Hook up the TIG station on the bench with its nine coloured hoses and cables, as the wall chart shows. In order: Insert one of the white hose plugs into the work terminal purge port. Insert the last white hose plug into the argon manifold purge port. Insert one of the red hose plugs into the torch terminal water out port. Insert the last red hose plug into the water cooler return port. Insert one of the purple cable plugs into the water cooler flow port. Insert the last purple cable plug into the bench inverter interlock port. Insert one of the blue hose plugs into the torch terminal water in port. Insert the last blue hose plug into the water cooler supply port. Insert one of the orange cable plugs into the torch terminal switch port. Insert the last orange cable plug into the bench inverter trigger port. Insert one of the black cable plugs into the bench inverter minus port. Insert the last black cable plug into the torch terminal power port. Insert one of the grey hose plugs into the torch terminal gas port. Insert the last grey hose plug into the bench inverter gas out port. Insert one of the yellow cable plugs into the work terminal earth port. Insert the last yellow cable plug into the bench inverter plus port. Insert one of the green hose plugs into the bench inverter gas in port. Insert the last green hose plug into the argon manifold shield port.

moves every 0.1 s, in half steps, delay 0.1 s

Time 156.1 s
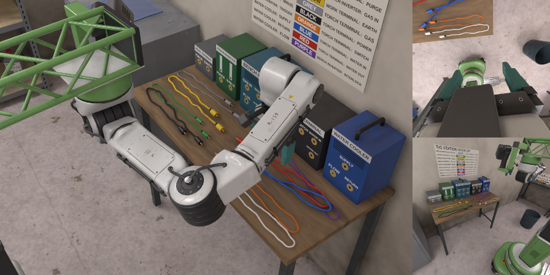C543 R535710461500600500562500422094e490675397

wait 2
R501500502
R501498506503502501500
R501498511506502499500
R500496513508504498500
R501496517509506500500
R502494523512506501500e509518505
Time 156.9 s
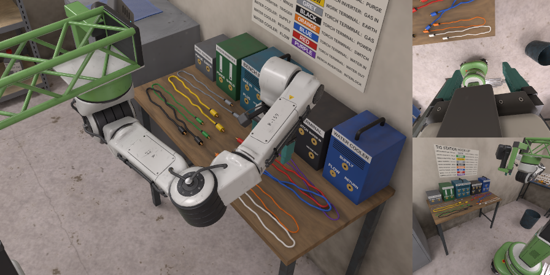C543 R536710463500600504561503421094e490676397

R501494526514506502500e512528508
R500492529514506502500e511530506
R502492532517508503500e513528509
R502490537520510504500e512530508
R501488539521512503500e510530508
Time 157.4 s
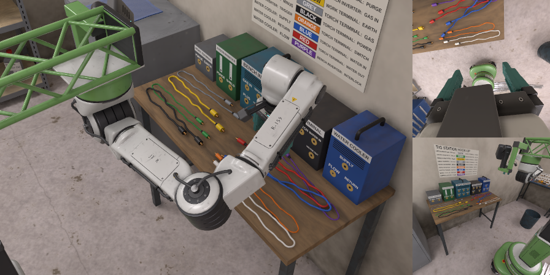C543 R536708470499599516556514418094e493682399

R499484540522512505500e511534510
R500482542526512508500e512538512
R500480544528514509500e514544516
R499478545529514511500e515542517
R498474543531514514500e513546518
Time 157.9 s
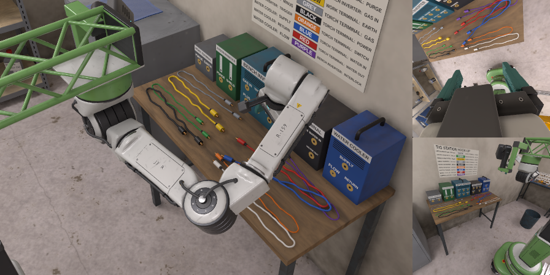C543 R536705480497593535546533418094e496692402

R497472541532516516500e512552521
R497468541533518520500e514550526
R497466541534516522500e513554527
R497464537536516525500e512556532
R497464532536516530500e508560532
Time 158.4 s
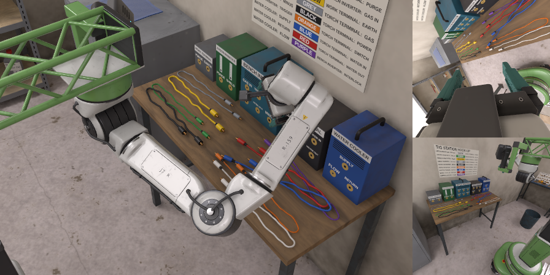C543 R536696492490576564525564427094e500705408

R497462528537516533500e505562535
R500460524538514535500e504564538
R501460517538514540500e501564539
R502460510538512544500e498566543
R505462502540510548500e494568545
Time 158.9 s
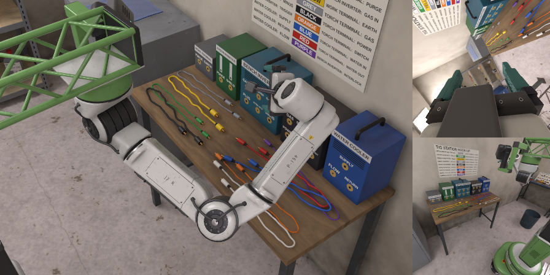C543 R535686499482546587492587452094e501721417

R509466496540508552500e491570548
R512470488539506555500e486570551
R515476480539504557500e480568553
R518484472539502561500e474570554
R523492465540498563500e471568555
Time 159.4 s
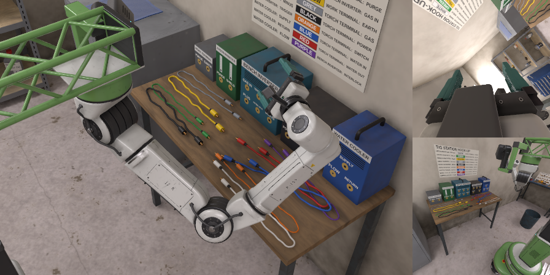C543 R538677497477501597446583486094e498739430

R526500457541494565500e465566558
R529508449543490568500e460566560
R530514442546486571500e454564563
R528516432550482570500e453558566
R524506427550480561500e461546564
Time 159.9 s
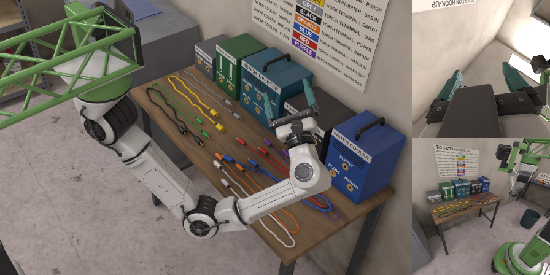C543 R546678485485452587407537505094e489756445

R516488429547480544500e476532557
R503464435544482528500e493516552
R491442438542486514500e507502548
R479426441539488504500e518492549
R473420442538488496500e527488549
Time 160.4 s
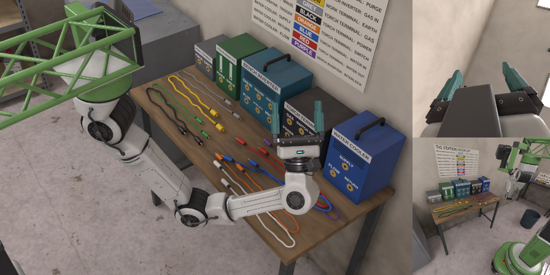C543 R548673466497418558400500494094e484763459

R468424440539486493500e529484553
R464434435541486492500e525484559
R463446434541484494500e520482563
R464460431543482493500e518484567
R463474429543480493500e513482571
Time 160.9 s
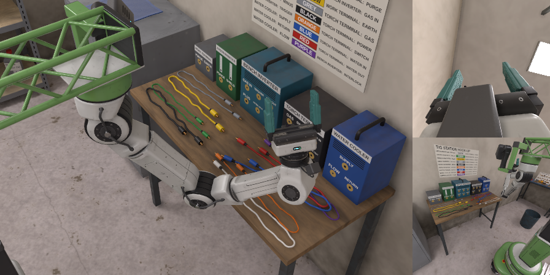C543 R541657451489405528402506484094e490760473

R466492427544480495500e508482574
R469508428545480497500e502482576
R475520437544482500500e497482579
R483526448540490506500e492480583
R496524467536506516500e488474585
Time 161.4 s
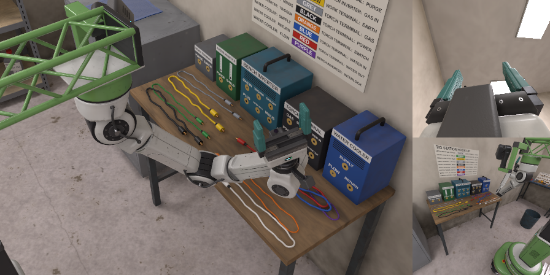C543 R533656431485402484407519470094e491756492

R512514492528530538500e483472587
R525498517517552556500e482470581
R536490530505564564500e485472568
R540488530495568566500e489474553
R543490526489568567500e490478544
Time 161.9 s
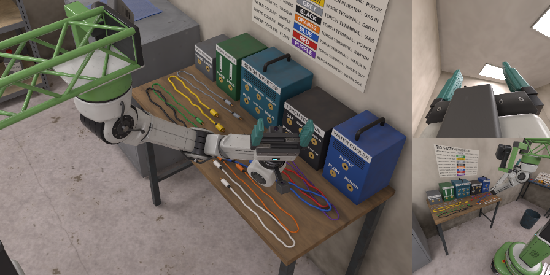C543 R536659430508407465400493497094e487749512

R540494524487566568500e488478541
R538502520485566567500e487480539
R534510515483566567500e485480535
R531518510481566568500e485480534
R525522506479564569500e483480534
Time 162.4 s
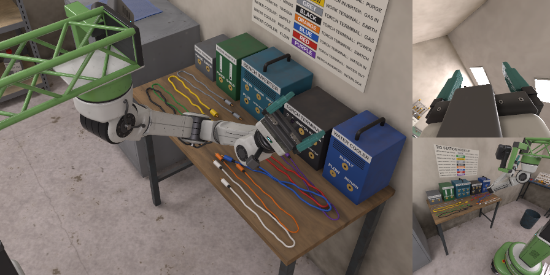C543 R548659436543420457446440559094e483743524

R521526502477562570500e483480534
R513530499477560570500e482480533
R508534498477558570500e479480532
R501536497475556571500e478480532
R495536498474554572500e478478532
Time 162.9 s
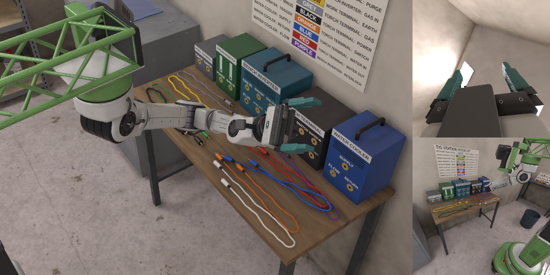C543 R552666437559444441529447579094e479738533

R488536499472552573500
R481534498473552574500
R476536496474552573500
R465536496477550574500
R450542497482552575500
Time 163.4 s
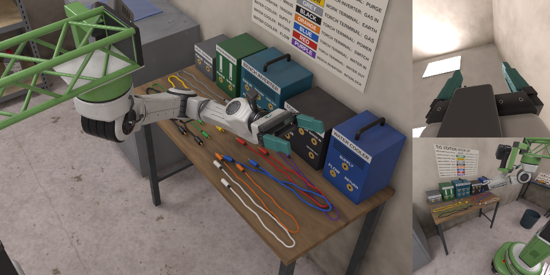C543 R549676436555467423582505557094e472732541

R429548495493554567500
R419556491511548543500
R417566492528538513500e469468528
R422580494543532489500e476476520
R429598500553530476500e482476517
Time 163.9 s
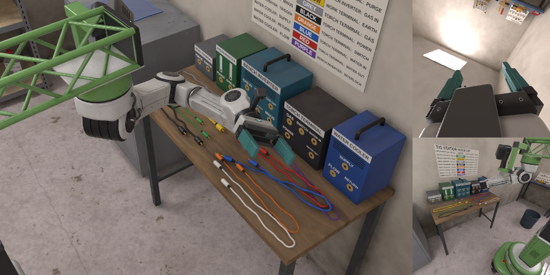C543 R531690435529491405586547521094e463724550

R441610510558526469500e483474516
R455618521559524466500e487474515
R467620533560522468500e489476514
R477616546559520471500e490478511
R484610556558518473500e490476511
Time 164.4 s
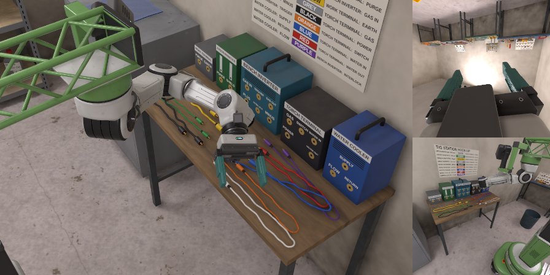C543 R517716437511530405597518516094e457719554

R490606564556518478500e493478510
R494598573556516483500e495478509
R498590580555514486500e495478509
R500580586554512488500e493478510
R502572590551510492500e494482507
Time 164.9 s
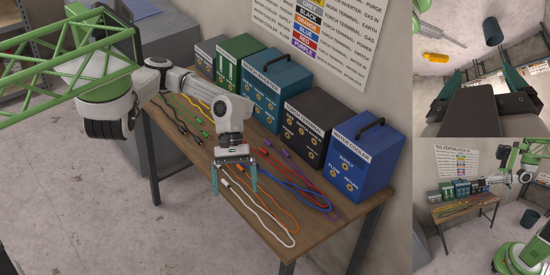C543 R513744454508571430600492503094e454714556

R501562592549510493500e492486506
R502554594546508494500e492484506
R503544593545506497500e494482507
R503536591543504498500e495486504
R501530588541504499500e495486504
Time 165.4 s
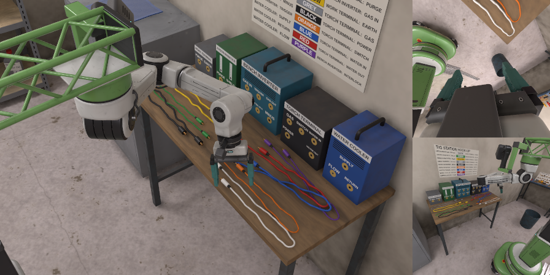C543 R514762481509595470598487488094e451711558

R501524583538502500500e495490504
R499516580536502501500e497488503
R499510575533500500500e495488504
R499506569531500501500e495492504
R499504564528500503500e497492503
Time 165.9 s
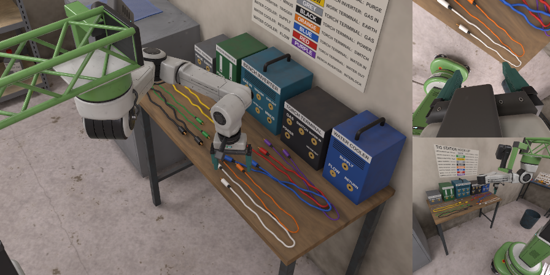C543 R514768503509600503598491482094e449708559

R498500558525498502500e497490503
R496498553522498501500e496492502
R497498546521500502500e496496502
R496498539516500501500e499496498
R497496532514498502500e497494503
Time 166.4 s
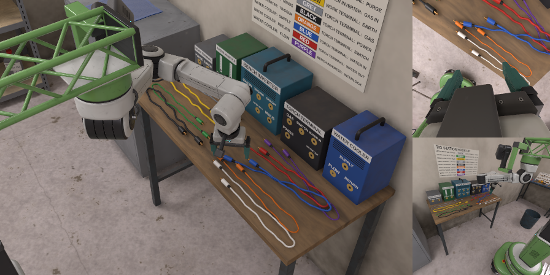C543 R513769519508596525598497481094e448706560

R497496528512498501500e498496501
R498496521509498500500e500498500
R499498516507498501500e502500499
R498498510
hold
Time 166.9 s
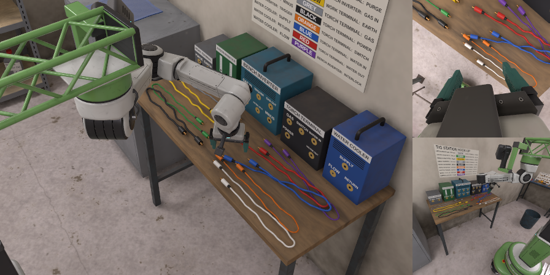C543 R513768525506594535599500483094e448705560

hold
hold
R498518501502488499460
R496540502502472499460e511532490
R494560501500458500460e522526490
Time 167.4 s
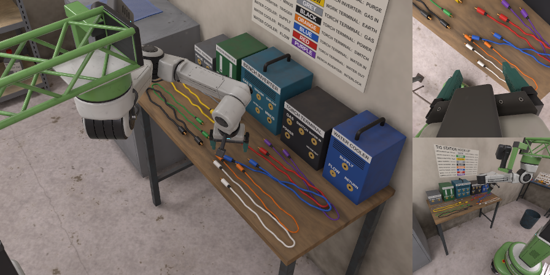C543 R512771526504593536599500489094e448706560

R492570502500450500500e525528486
R493574503500446500460e516548482
R492576502500444500460e507564477
R492576502500446500460e503566474
R494570501500450500460e502558475
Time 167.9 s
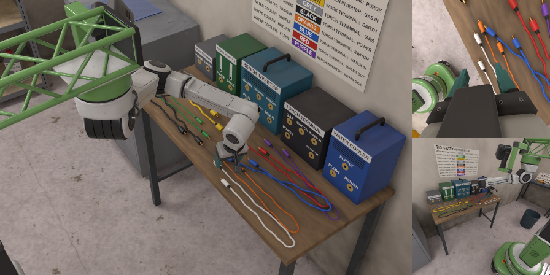C543 R510790527487593534593500536057e452718555

R494554501500462500500
R496536500502474499500
R498518501502486499500
hold
hold
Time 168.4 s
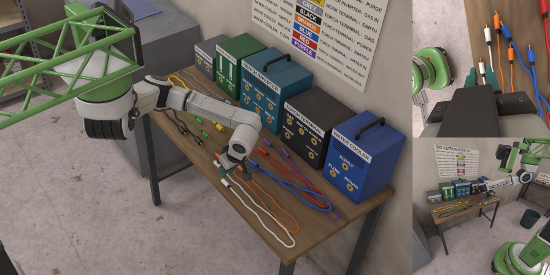C543 R509801527478593530581500559022e452729551

hold
hold
R500528496
R501554493498502501504
R501554493
R501540497e502514490
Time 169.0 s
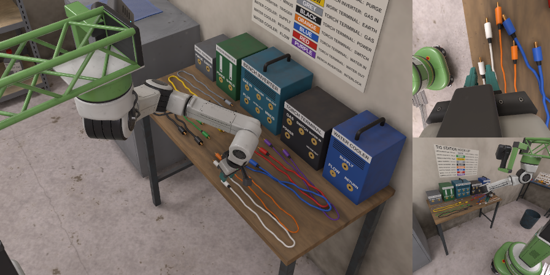C543 R509808526478593529581501558022e452732549

R501534497e501510493
R499528498499500498497e499510494
R500516500
hold
hold
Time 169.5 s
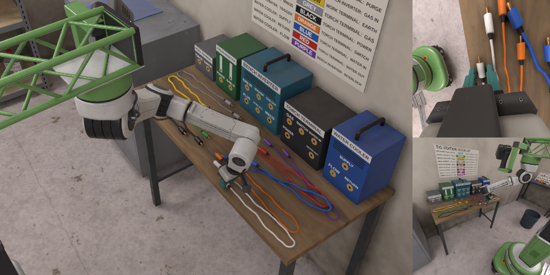C543 R510815526479593529581500558024e452735547

R499500498500500500477
hold
hold
R500498500
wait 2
R500500500
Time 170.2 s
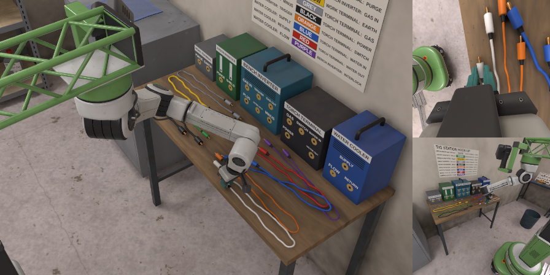C543 R510815526479593529581500558014e452735547

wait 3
R497468508500506500500
R493438523500516500500
R487428552500534500500e467434544
R481436577500548500500e452418549
R476454595500554500500e434418544
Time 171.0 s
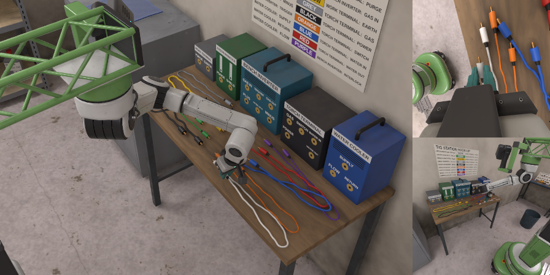C543 R508805531483593531588500547014e448727552

R473474603500556500500e422430532
R472488610500556500500e421434523
R470496611500556500500e422438516
R470498611500558500500e423446509
R470500611500558500500e429452504
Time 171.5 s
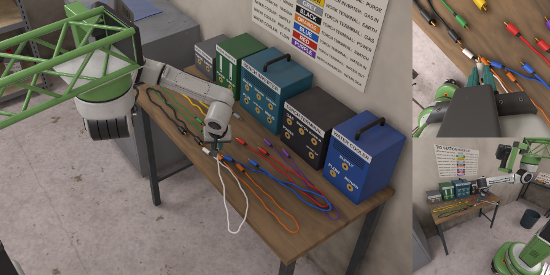C543 R501798559500593536600500498014e429708560

R471498608500556500500e438458500
R471498604500552500500e437486492
R473498598501552497500e441502487
R474500596501552497500
R475498593500550500500
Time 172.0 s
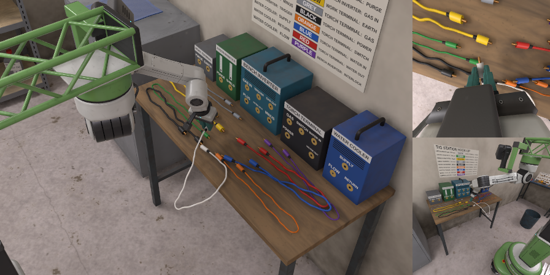C543 R493798587518594531587500450014e412701560

R475500589500546500500
R476500582502544499500
R478498567502536499500
R485498549502526499500
R494500525502514499500
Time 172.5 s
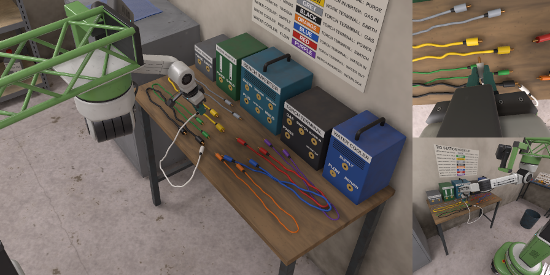C543 R487798609528593521561500420014e408707557

hold
R500500500500502500500
hold
hold
hold
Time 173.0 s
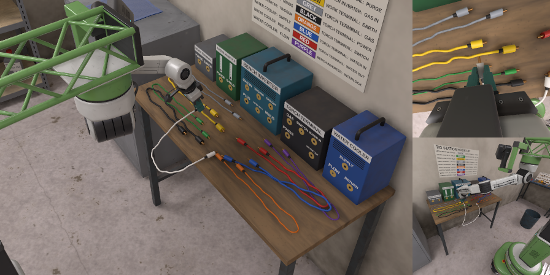C543 R486798613530593520555500416014e408709556

hold
R499498498
hold
B502505500
B506513500
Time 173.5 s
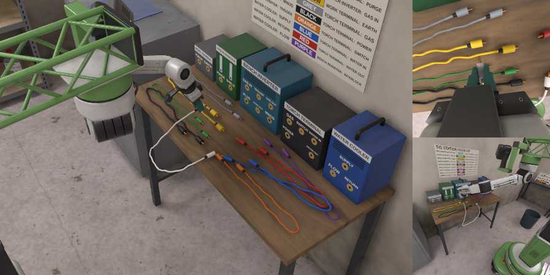C543 R486798613530593520555500417014e408709556

B511523500
B515532501
B518540501
B521547500
B524552501
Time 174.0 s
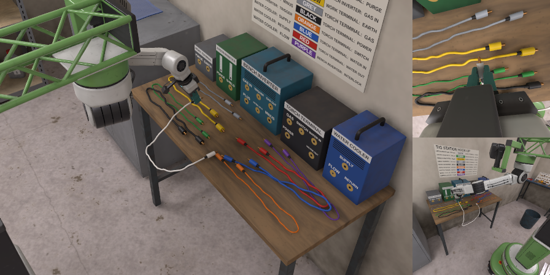C543 R482798626530593520555500417014e403709572

B525556501
B526558501
B527559501
B526557501
B524553501
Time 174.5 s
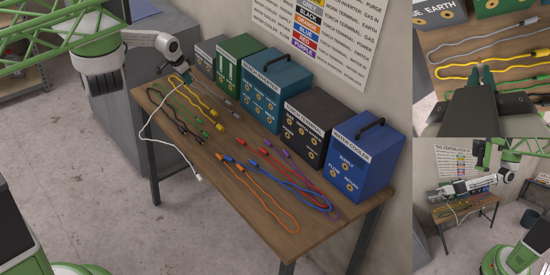C543 R473798662530593520555500417014e394709606

B522548500
B519541500
B515533501
B510524501
B506514500
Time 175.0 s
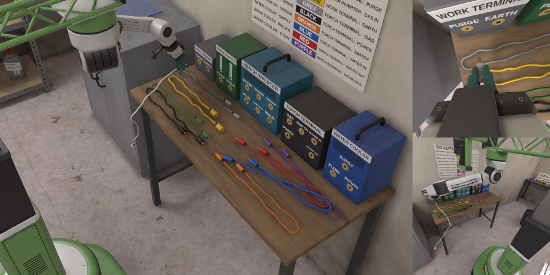C543 R465798689530593520556500417014e387709632

hold
hold
hold
hold
hold
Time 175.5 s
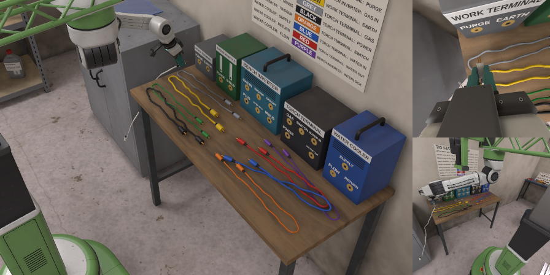C543 R464798692530593520556500417014e386709636

B500500500
hold
hold
R516514506
R528528513
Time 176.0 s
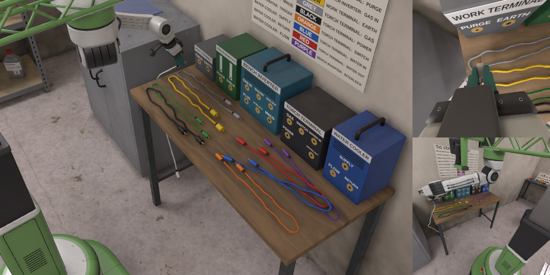C543 R464798692530593520556500417014e386709636

R537526518
R532512521501500502500
R521504512
hold
hold
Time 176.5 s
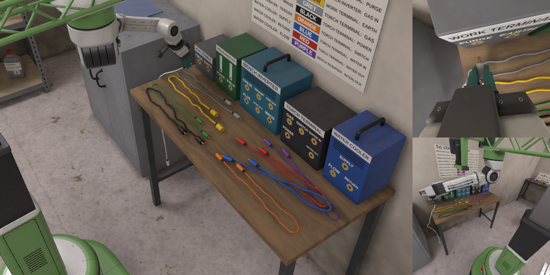C543 R472803696529594519555500417014e396714637

R500498500
hold
hold
hold
R511500504
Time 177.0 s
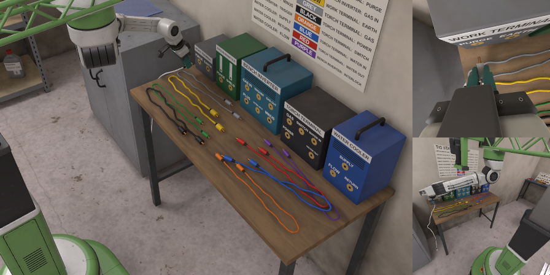C543 R472803697529594520555500417014e397714637

R521502508
R526502512
R522500514
R519498513
R516498510
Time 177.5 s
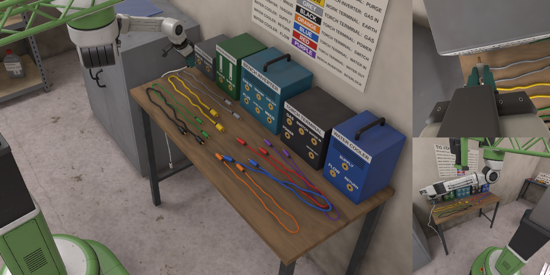C543 R476803699529594519555500417014e402716637

R514498511
R516498510
R521500512
R518500511
hold
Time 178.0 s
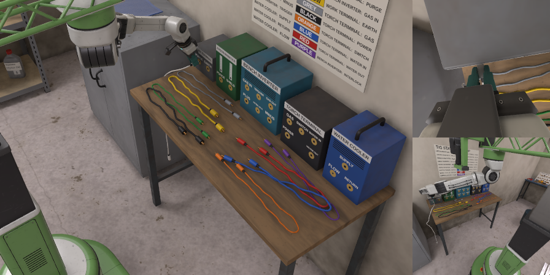C543 R479803701529594519555500417014e408717637

R515500509
hold
hold
hold
R503500501
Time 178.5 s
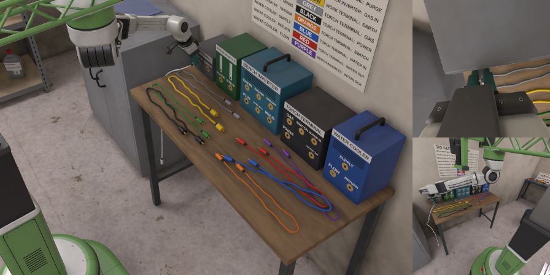C543 R480803702528594519555500417014e409717637

R499500498e487496500
R497500497e490494502
hold
hold
R498500496
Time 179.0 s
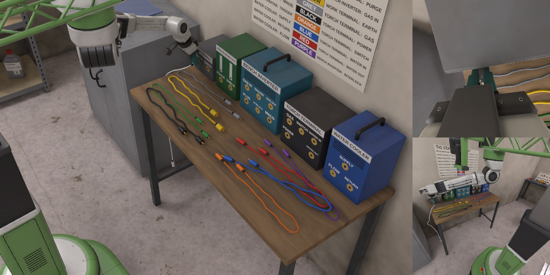C543 R480803702529593520555500417014e408716638

hold
hold
hold
hold
hold
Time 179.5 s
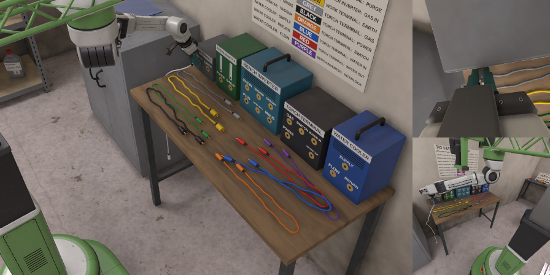C543 R480803702530593520556500417014e408716638

hold
hold
hold
hold
hold
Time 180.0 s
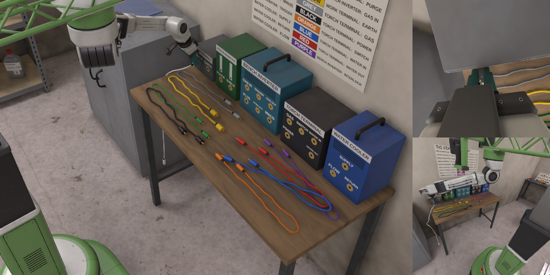C543 R480803702530593520556500417014e408716638

hold
hold
hold
hold
hold
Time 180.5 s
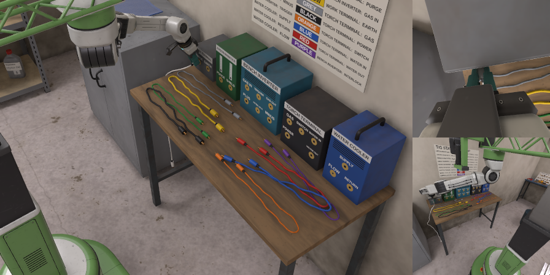C543 R480803702530593520556500417014e408716638

hold
hold
hold
hold
hold
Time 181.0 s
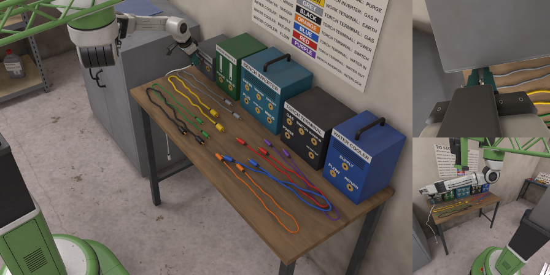C543 R480803702530593520556500417014e408716638

hold
hold
hold
hold
hold
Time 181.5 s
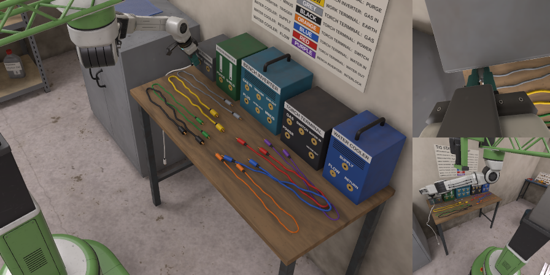C543 R480803702530593520556500417014e408716638

hold
hold
hold
hold
hold
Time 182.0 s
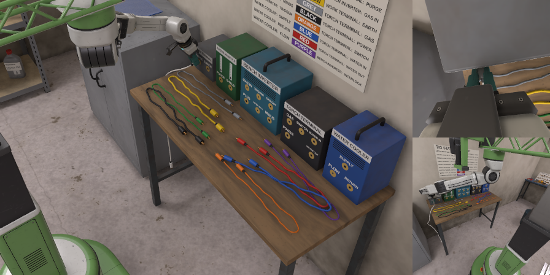C543 R480803702530593520556500417014e408716637

hold
hold
hold
hold
hold
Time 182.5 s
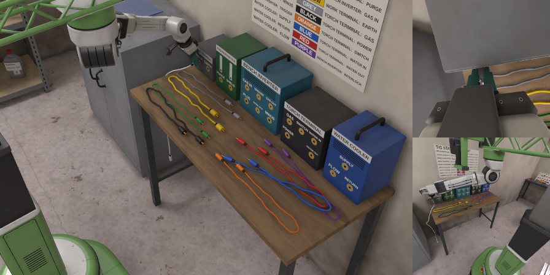C543 R480803702530593520556500417014e408716637

hold
hold
hold
hold
hold
